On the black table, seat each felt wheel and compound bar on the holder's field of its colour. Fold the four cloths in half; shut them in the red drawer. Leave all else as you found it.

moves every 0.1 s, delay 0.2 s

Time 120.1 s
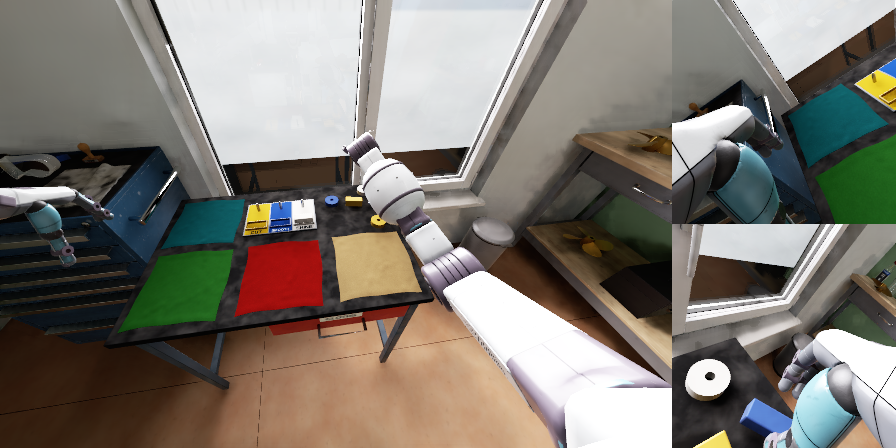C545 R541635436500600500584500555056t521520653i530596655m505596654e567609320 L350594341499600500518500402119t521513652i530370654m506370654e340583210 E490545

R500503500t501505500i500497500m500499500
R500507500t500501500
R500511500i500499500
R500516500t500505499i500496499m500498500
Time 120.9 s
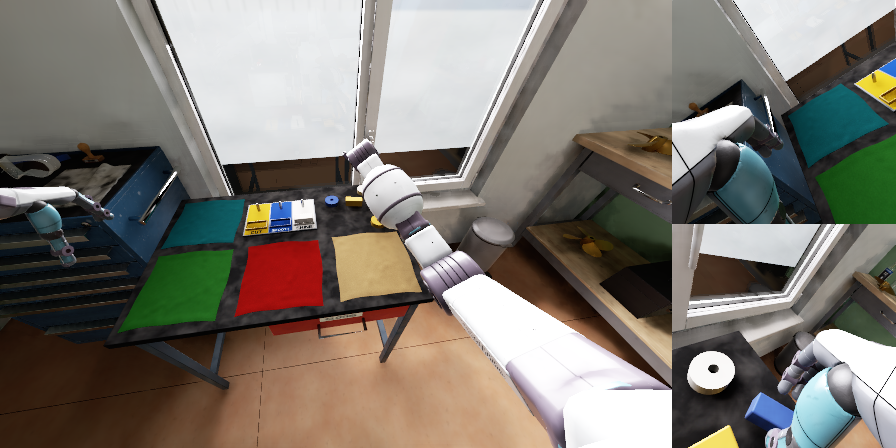C545 R541641436500600500583500555047t521525652i530591654m506594654e567611319 L350594341499600500518500402119t521513652i530370654m506370654e340583210 E490545

R500505500m500498500
hold
hold
Rt500502500i500498500m500497500
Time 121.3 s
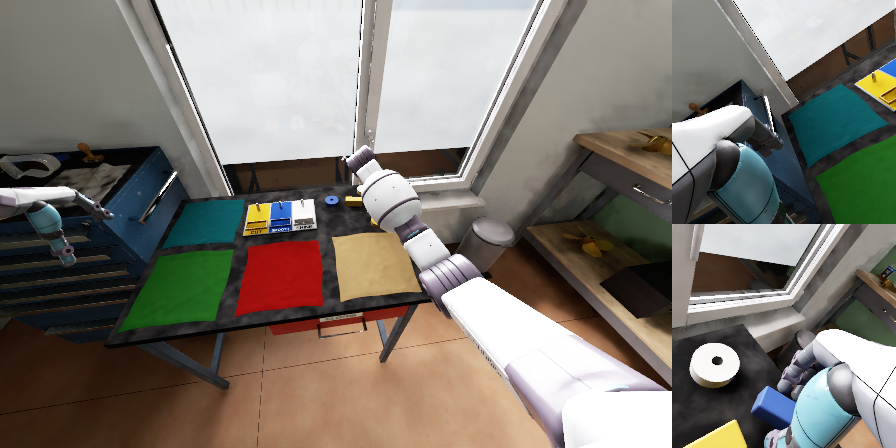C545 R541645436500600500583500555050t521523653i530593655m506594655e566612318 L350594341499600500518500402119t521513652i530370654m506370654e340583210 E490545

Rt500506500i500495500m500494500
hold
Rt500505500i500495500m500494500
Rt500505500i500495500m500494500
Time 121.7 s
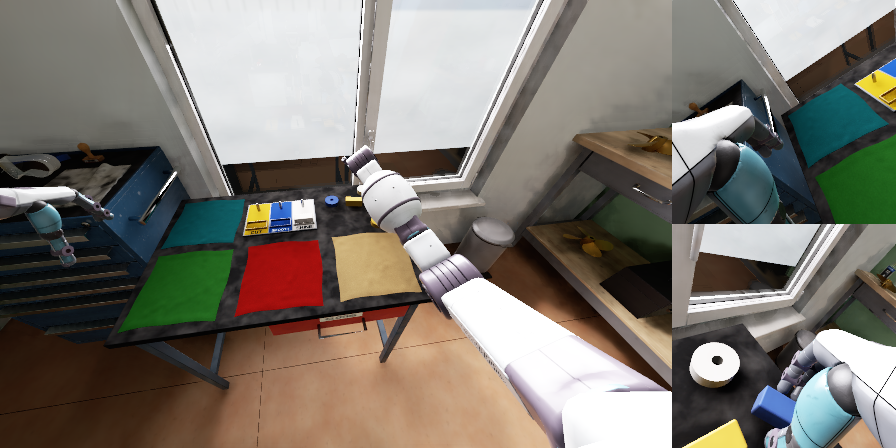C545 R541646436500600500583500555043t521526654i530590655m506589655e566612318 L350594341499600500518500402119t521513652i530370654m506370654e340583210 E490545

Ri500495500m500494500
Rt500505500i500495500m500494500
Rt500505500i500495500m500497500
Rt500505499i500495500m500500499
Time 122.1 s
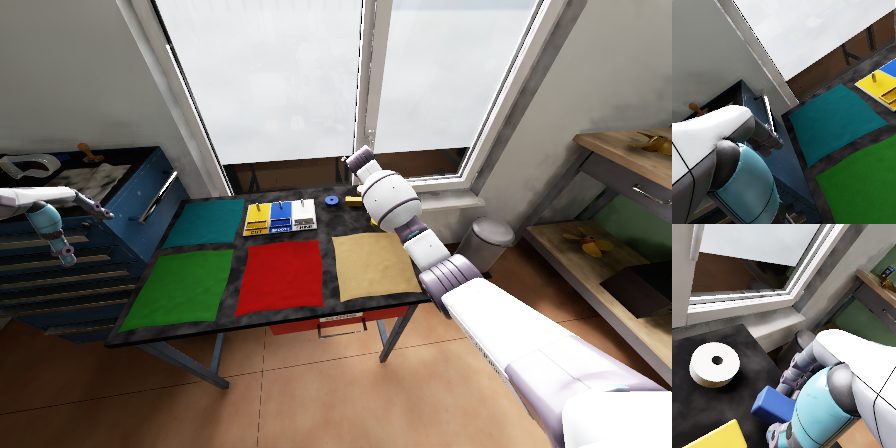C545 R541646436500600500583500555032t521531654i530584655m506583655e566612317 L350594341499600500518500402119t521513652i530370654m506370654e340583210 E490545

Rt500500499i500495500
Rt500505499i500498499m500496499
Rt501511498i499494498m500494499
Rt501518496i499492497m500493498
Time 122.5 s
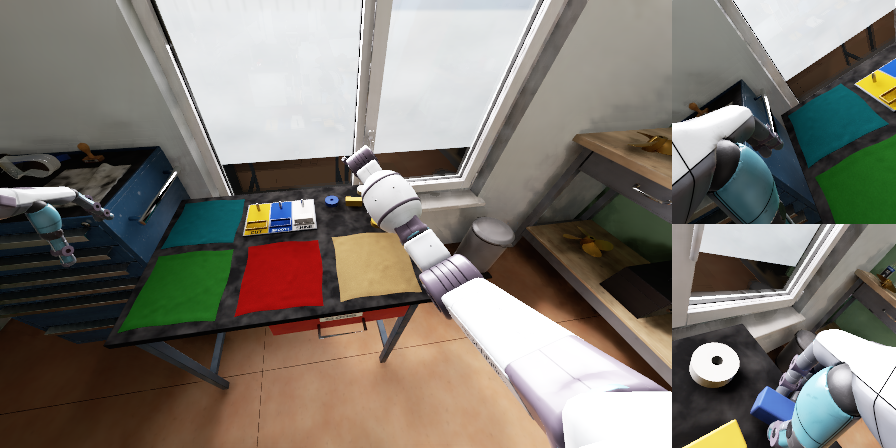C545 R541645436500600500583500555028t521533653i530580655m506582654e566612317 L350594341499600500518500402119t521513652i530370654m506370654e340583210 E490545

Rt501518495i499491497
Ri500490497m501493498
hold
hold
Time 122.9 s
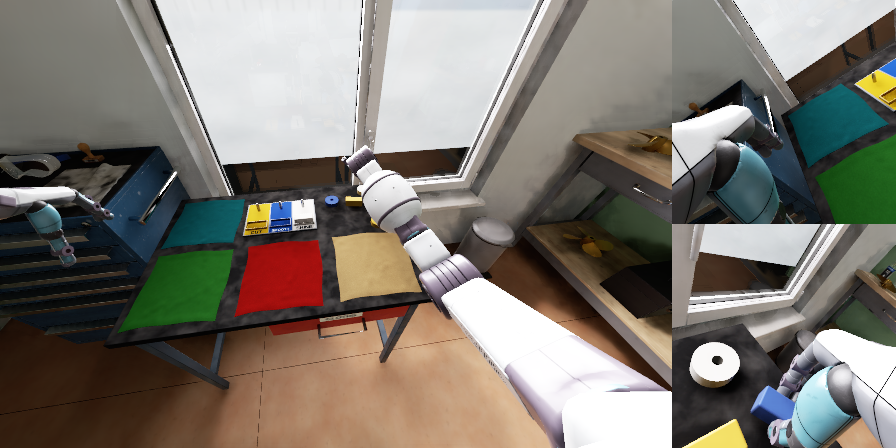C545 R541646436500600500583500555025t522535653i529580654m505580654e566612317 L350594341499600500518500402119t521513652i530370654m506370654e340583210 E490545

hold
R500496500
R500492500e504496503
R500483500
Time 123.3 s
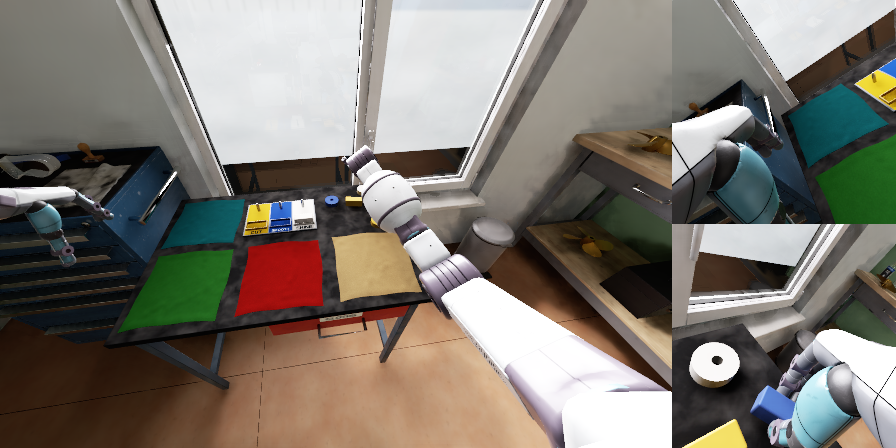C545 R541645436500600500583500555025t522535653i530580654m506580655e566612318 L350594341499600500518500402119t521513652i530370654m506370654e340583210 E490545

R500475500
R494466498
R488463496
R480471494500496500500
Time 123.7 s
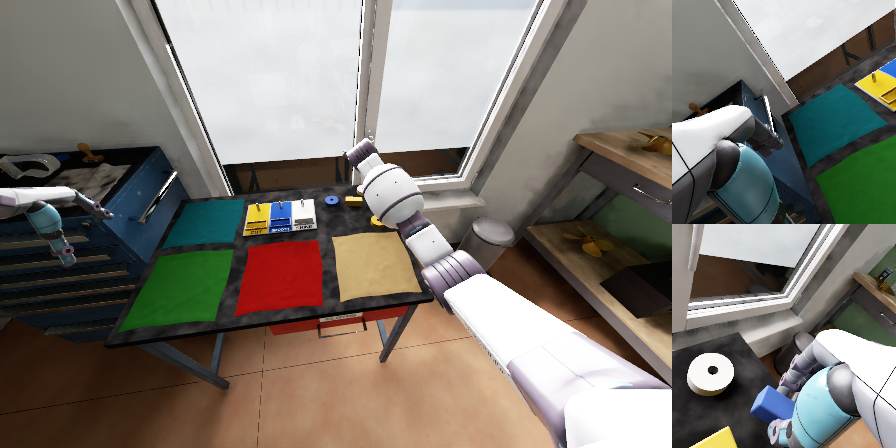C545 R541638436500600500583500555025t522535653i530580654m506580655e568610319 L350594341499600500518500402119t521513652i530370654m506370654e340583210 E490545

R476484493499493500500
R475496492499490500500
R476498493500488500500
R474500492500488500500e500504496
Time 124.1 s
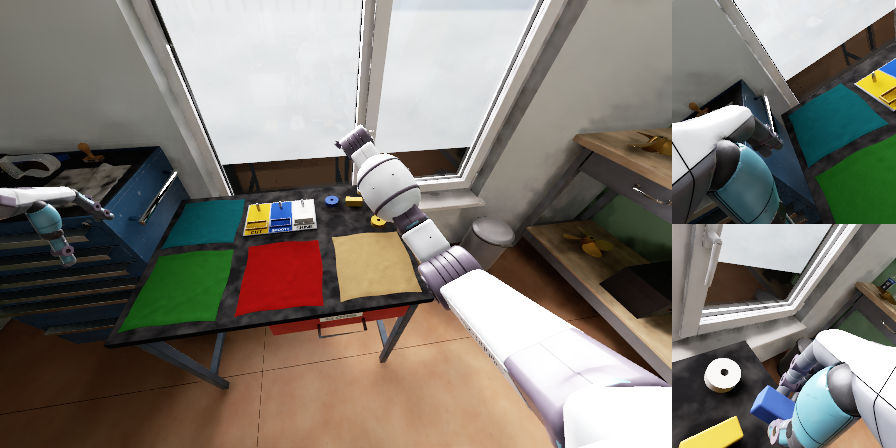C545 R533628433500600500580500560025t522535653i530580654m506580655e566609321 L350594341499600500518500402119t521513652i530370654m506370654e340583210 E490545

R470499491500489500500e498503498
R467499490500489500500
R467500490500489500500
R467499490500489501500
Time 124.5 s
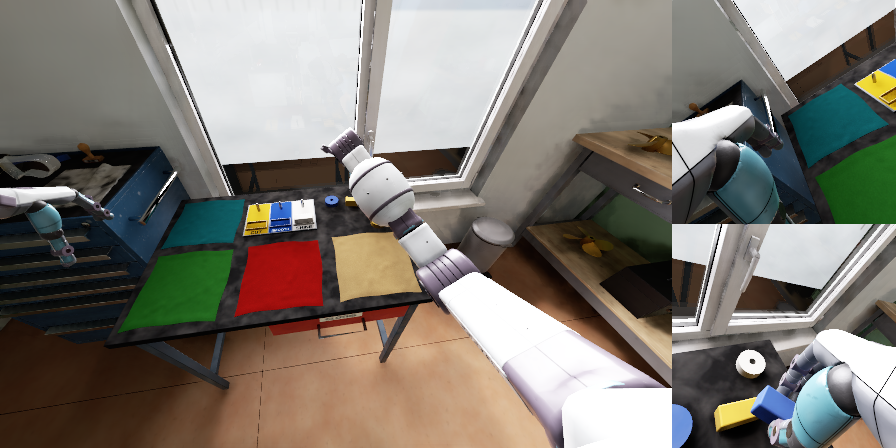C545 R522628430501600500569500573025t522535653i530580654m506580655e564610319 L350594341499600500518500402119t521513652i530370654m506370654e340583210 E490545

R467499490500489501500
R468500490499489500500
R468500490500489500500
R468500490500489501500
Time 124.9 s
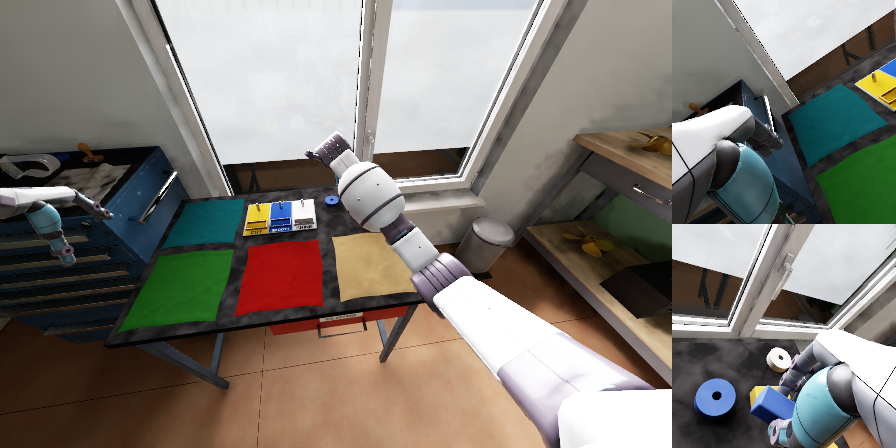C545 R508627426500600500556500583025t522535653i530580654m506580655e561612318 L350594341499600500518500402119t521513652i530370654m506370654e340583210 E490545

R467500490500489501500t501516496m500492497e493501499
R468499490500489500500
R468499490500489500500
R468501490499489501500
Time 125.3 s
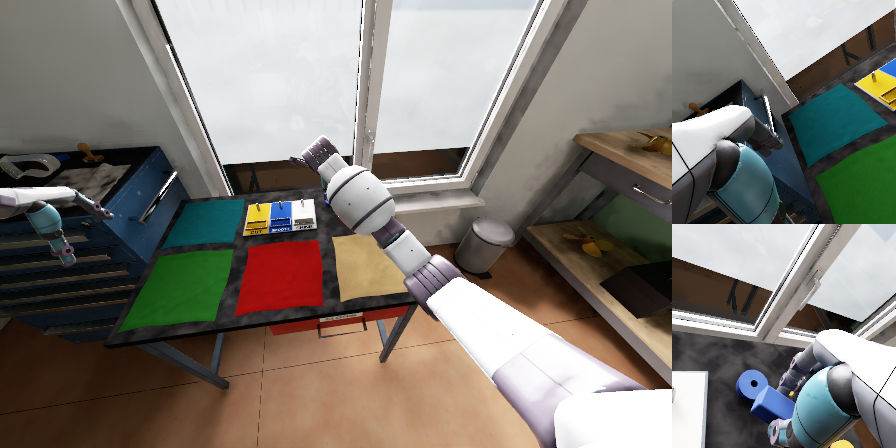C545 R495628422500600500542500591025t522535653i530580654m506580655e557613317 L350594341499600500518500402119t521513652i530370654m506370654e340583210 E490545

R467500490500489501500
R468499490500489501500
R468499490500489500500
R468499490500489500500e490498502
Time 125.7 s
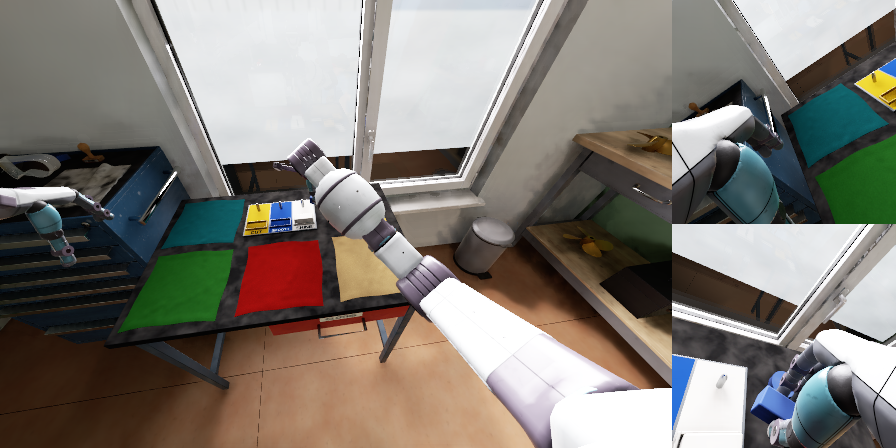C545 R481628417500600500528500596025t522535653i530580654m506580655e553614317 L350594341499600500518500402119t521513652i530370654m506370654e340583210 E490545

R467500490500489501500e491498501
R468500490500489501500e490499501
R468500490500489501500e488499500
R468500490500489500500e487498500
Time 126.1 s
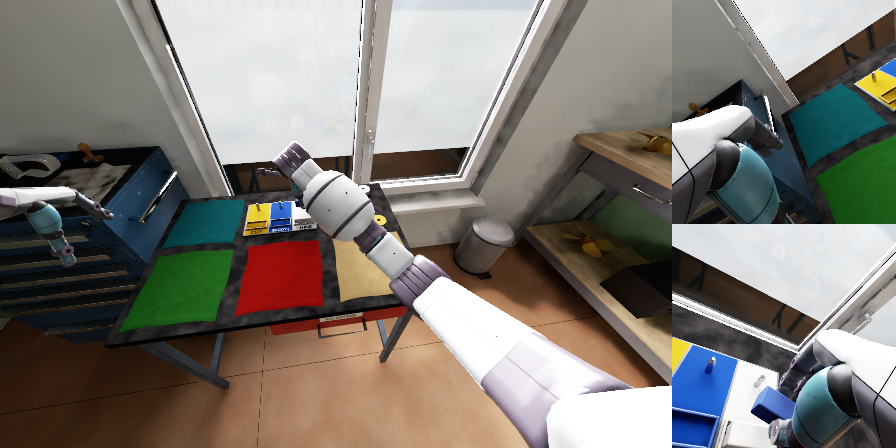C545 R468628413500600500512500599025t522535653i530580654m506580655e549613317 L350594341499600500518500402119t521513652i530370654m506370654e340583210 E490545

R468499490500489500500e488497501
R474499492500488501500
R481501494500487501500
R479508494500490501500
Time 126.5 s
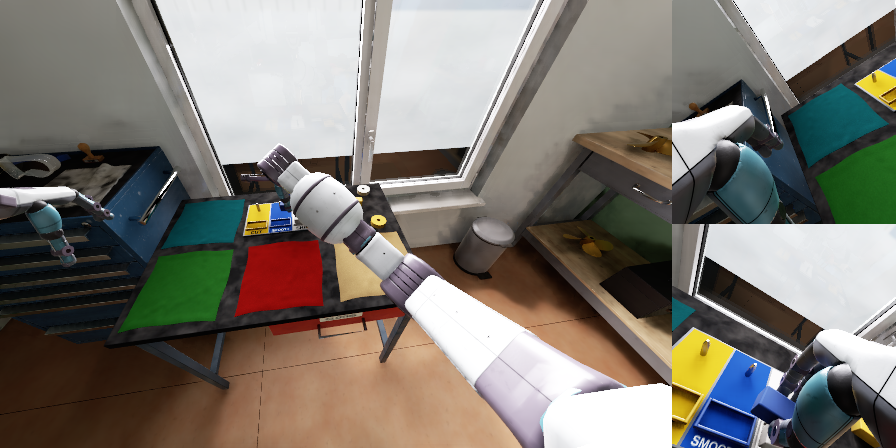C545 R455628409501600500496500600025t522535653i530580654m506580655e544612318 L350594341499600500518500402119t521513652i530370654m506370654e340583210 E490545

R475518492
R480525493
R491526497
R499520500
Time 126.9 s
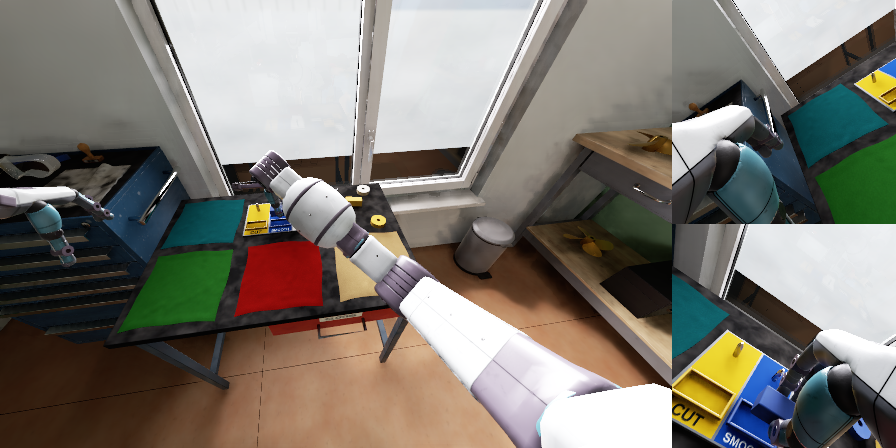C545 R446633406500600499485501599025t522535653i530580654m506580655e540613317 L350594341499600500518500402119t521513652i530370654m506370654e340583210 E490545

R502513500
R501505500
hold
hold
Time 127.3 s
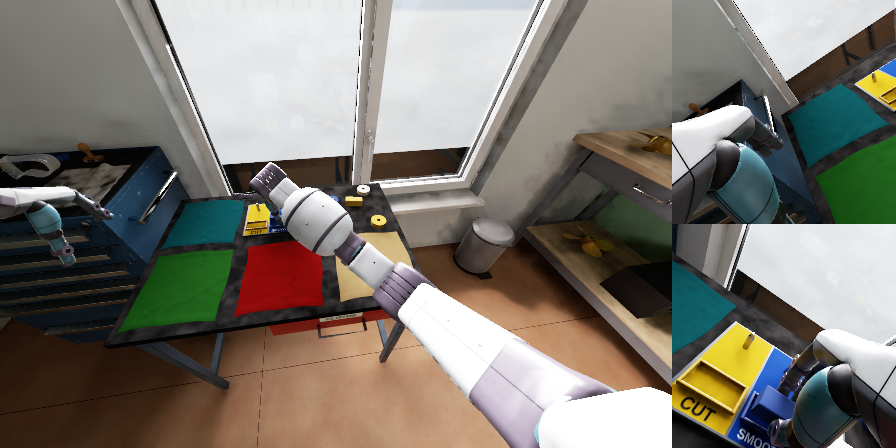C545 R445640406500600500485500599025t522535653i530580654m506580655e539616314 L350594341499600500518500402119t521513652i530370654m506370654e340583210 E490545

hold
hold
R501501500t500516496m500491496
R501502500
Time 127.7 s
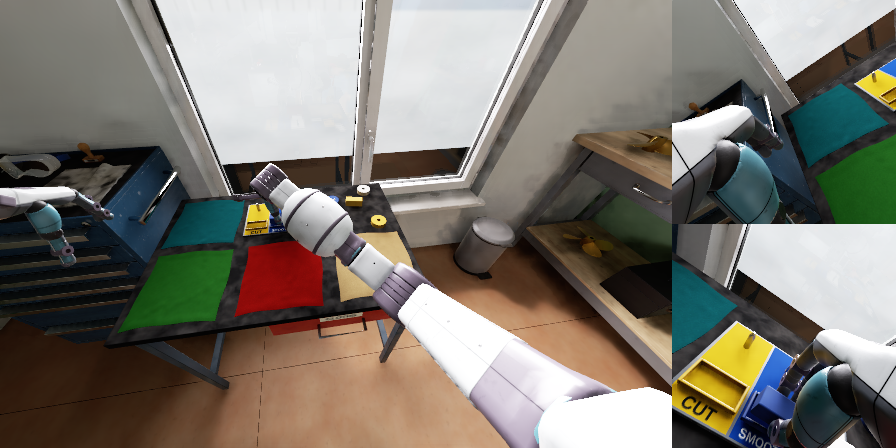C545 R445640406500600500485500599025t522535653i530580654m506580655e539616314 L350594341499600500518500402119t521513652i530370654m506370654e340583210 E490545

R500504500
R500504500
R500504500
R500503500
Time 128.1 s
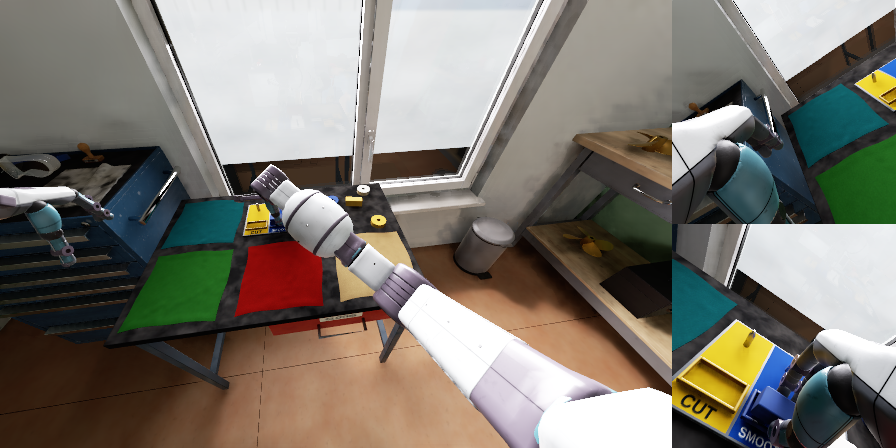C545 R445641406500600500485500599025t522535653i530580654m505579654e539616314 L350594341499600500518500402119t521513652i530370654m506370654e340583210 E490545

R500504500
R500505500
R500500500
hold
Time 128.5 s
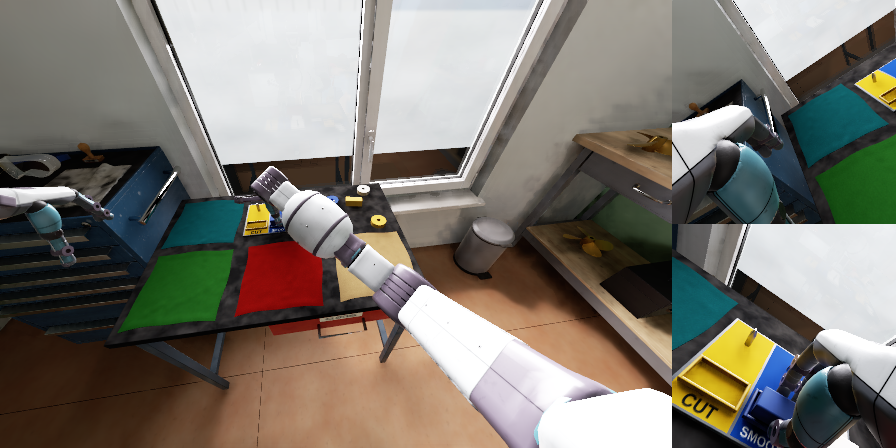C545 R445642406500600500485500599024t522534653i530580654m505579653e539617313 L350594341499600500518500402119t521513652i530370654m506370654e340583210 E490545

hold
hold
hold
hold
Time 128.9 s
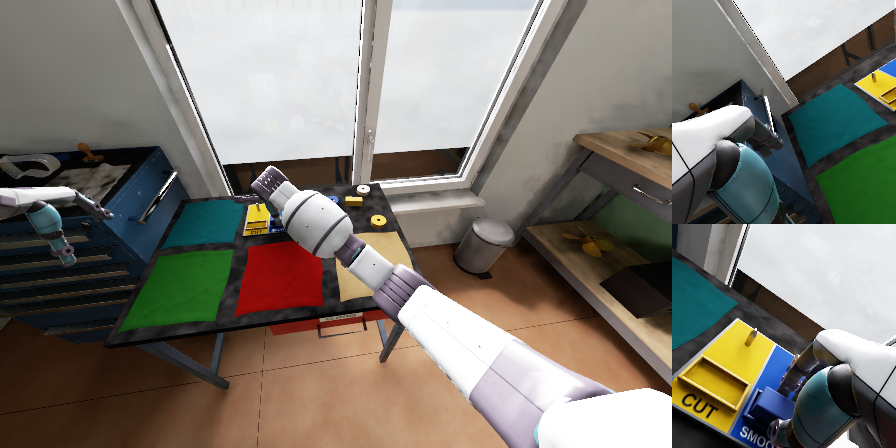C545 R445642406500600500485500599025t522534653i530580654m505579654e539617313 L350594341499600500518500402119t521513652i530370654m506370654e340583210 E490545

hold
hold
Rt499516496i500491498m501493498
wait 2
R499501500
R499502500
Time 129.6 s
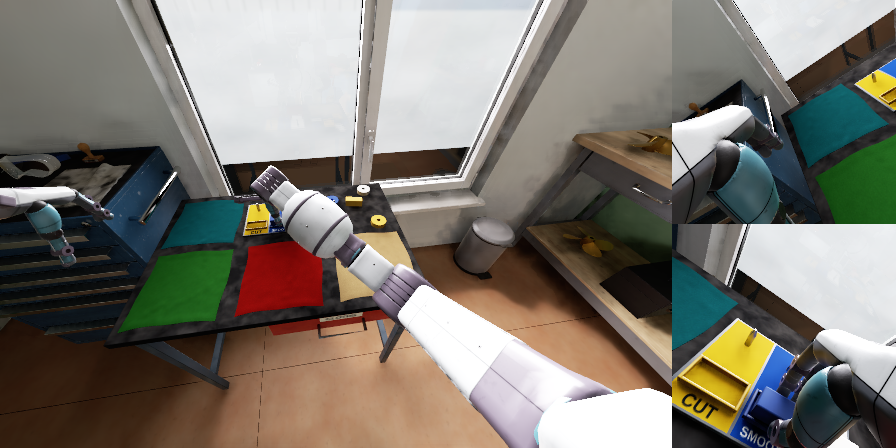C545 R445642406500600500485500599025t522534653i530580654m505579654e539617313 L350594341499600500518500402119t521513652i530370654m506370654e340583210 E490545

R499503500
R500503500
R500504500
R501504500
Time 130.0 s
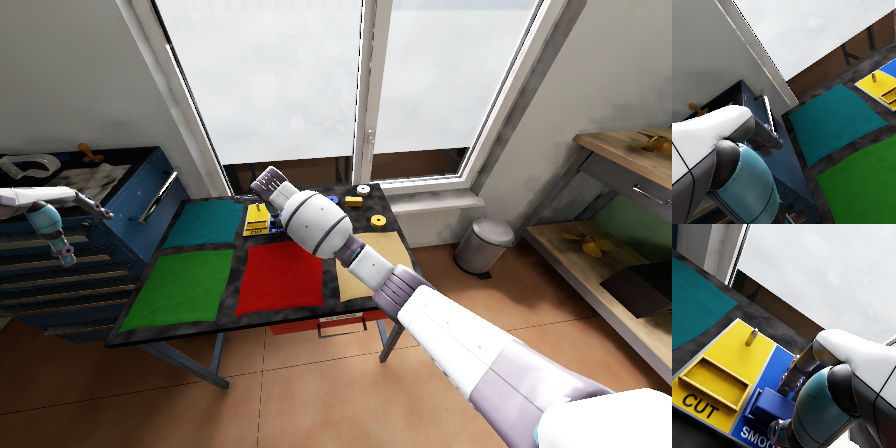C545 R444642406500600500485500599025t521534653i530580655m506579654e539617313 L350594341499600500518500402119t521513652i530370654m506370654e340583210 E490545

R501505500
hold
R500500500
hold
hold
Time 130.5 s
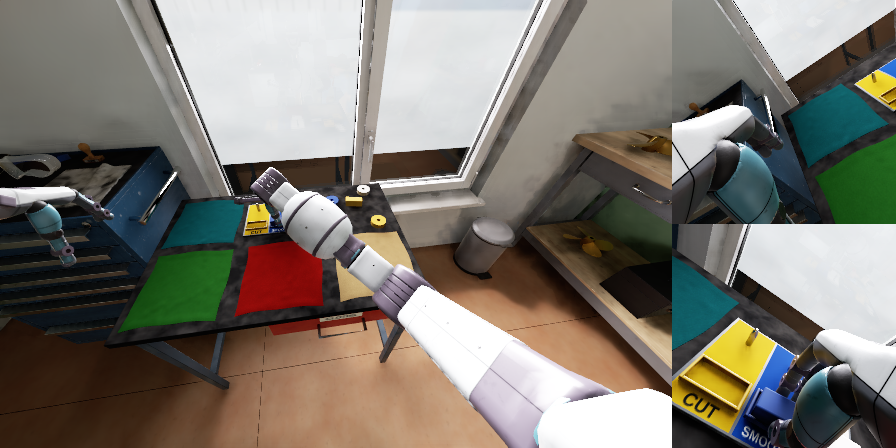C545 R444643406500600500485500599025t521534653i530580655m506579654e539617313 L350594341499600500518500402119t521513652i530370654m506370654e340583210 E490545

hold
hold
hold
hold
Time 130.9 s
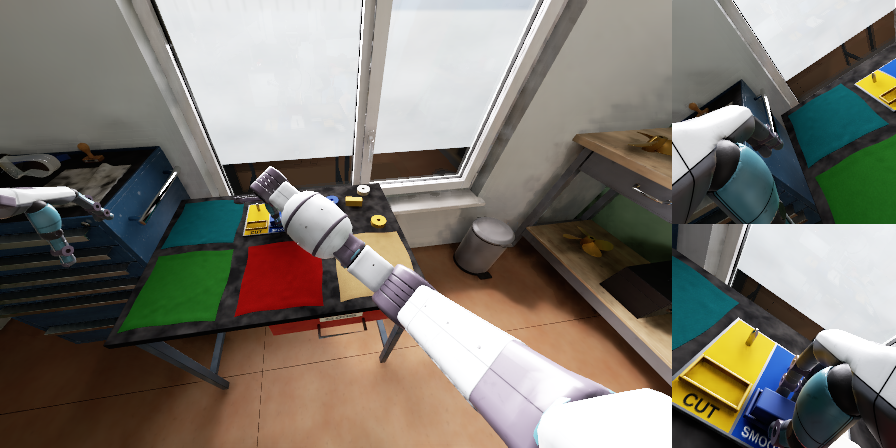C545 R444642406500600500485500599025t521534653i530580655m506579654e539617313 L350594341499600500518500402119t521513652i530370654m506370654e340583210 E490545

R499501500
hold
R498500499
hold
R499499500
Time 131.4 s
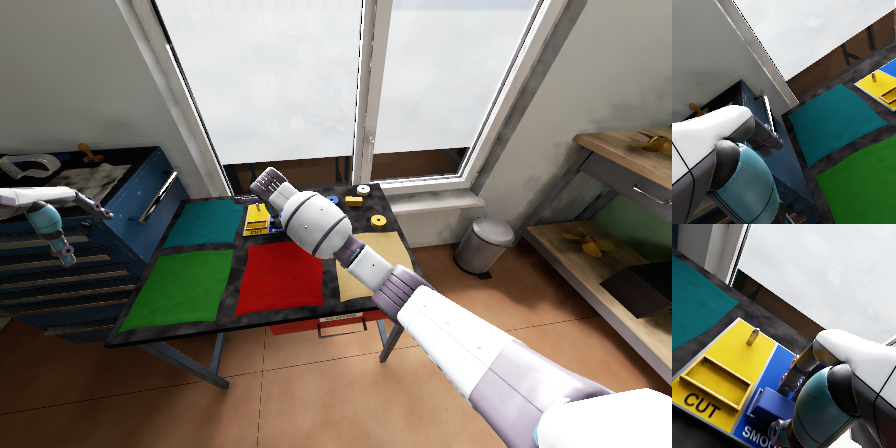C545 R444643406500600500485500599025t521534653i530580655m506580654e539617313 L350594341499600500518500402119t521513652i530370654m506370654e340583210 E490545

R499500500
hold
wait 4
R500501500
R500502500
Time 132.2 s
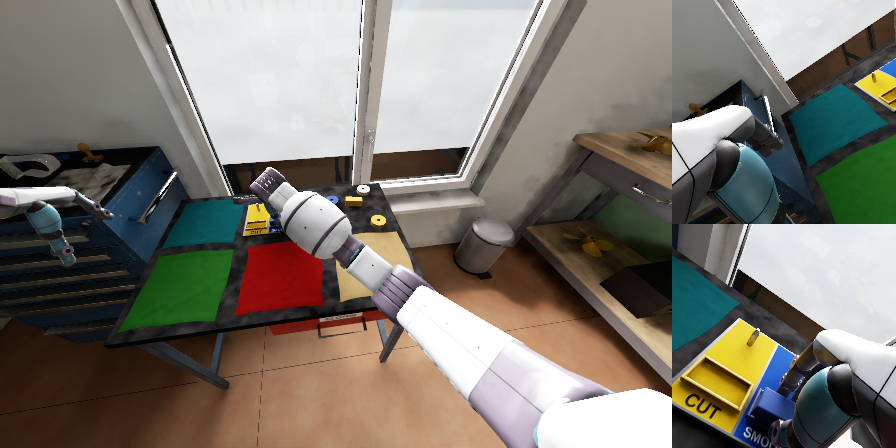C545 R444643406500600500485500599025t521534653i530579655m506580654e538617313 L350594341499600500518500402119t521513652i530370654m506370654e340583210 E490545

R500502500
R500502500
hold
hold
R500502500t501508499i500496499m500496499
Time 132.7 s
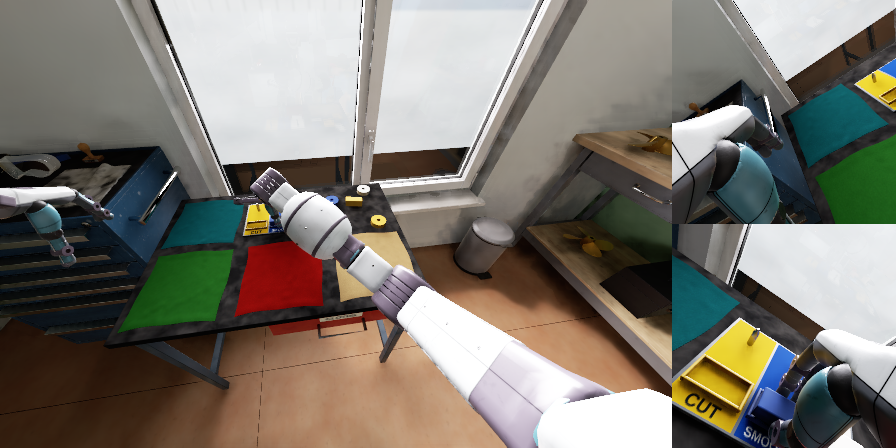C545 R444643406500600500485500599025t521534653i530579655m506579654e538617313 L350594341499600500518500402119t521513652i530370654m506370654e340583210 E490545

Rt500501500i500499500m500499500
Rt500499500i500501500m500501500
hold
Rt500500499i500502500m500502500
Rm500503501
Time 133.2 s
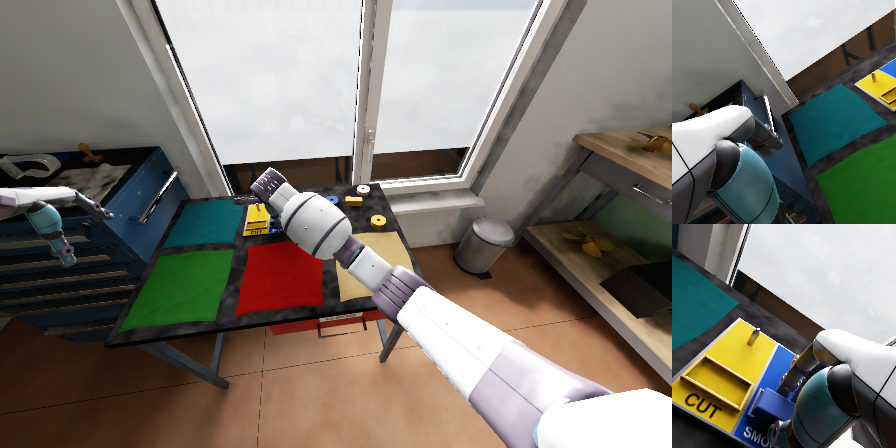C545 R444643406500600500485500599027t521532654i530580655m506580654e538617313 L350594341499600500518500402119t521513652i530370654m506370654e340583210 E490545

Rt500496500i500505500m500507501
Rt501492500i500508500m500512501
Rt501489500i500511500m500515501
Rt501493500i500509500m500513500
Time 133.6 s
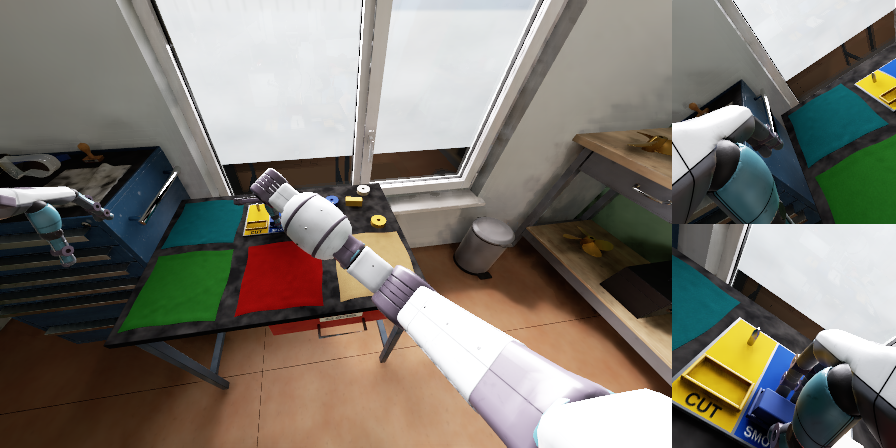C545 R444643406500600500485500599033t520530653i530584655m506582654e538617313 L350594341499600500518500402119t521513652i530370654m506370654e340583210 E490545

Rm500505500
Rm501500500
Rm500498500
hold
